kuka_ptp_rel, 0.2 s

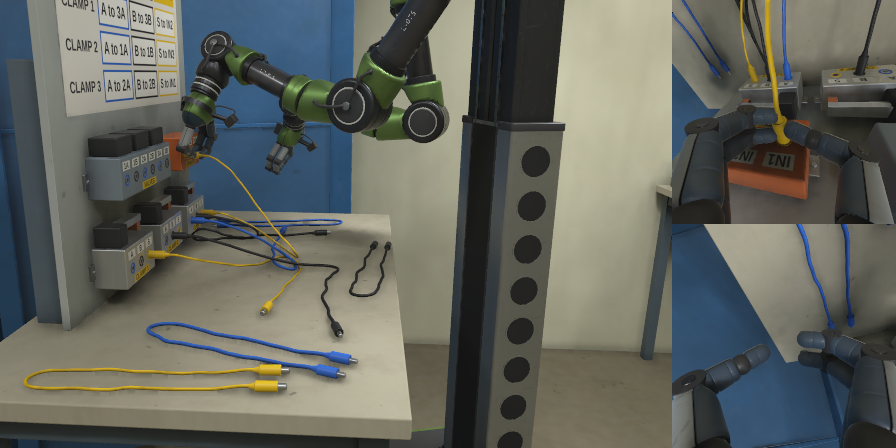R joints 30 -19 122 -39 -80 -87, 352 -452 132, 35 -17 -92, 43 90 0, 26, tips 0 -22 129, 12 21 130, -12 21 130. L joints -40 27 85 -32 -101 -82, 564 -135 218, 16 -30 -94, 49 85 -19, 4, tips 0 8 126, 12 -12 131, -12 -13 131. Torso joints 770. Base. Camera 512 1215 405, -19 -95 -25, -98 20 1

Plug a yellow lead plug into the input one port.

R: PTP_REL {A1 0.03, A2 -0.09, A3 0.10, A4 0.02, A5 0.03, A6 -0.01}
L: PTP_REL {A1 -0.03, A2 -0.08, A3 0.17, A4 -0.02, A5 -0.07, A6 -0.02}
L: GRIP(0.0)
L: SET_thumb({thumb_x 0.0, thumb_y 3.4, thumb_z 2.5})
L: SET_index({index_x 0.0, index_y -3.5, index_z 2.0})
L: SET_middle({middle_x 0.0, middle_y -3.2, middle_z 1.6})
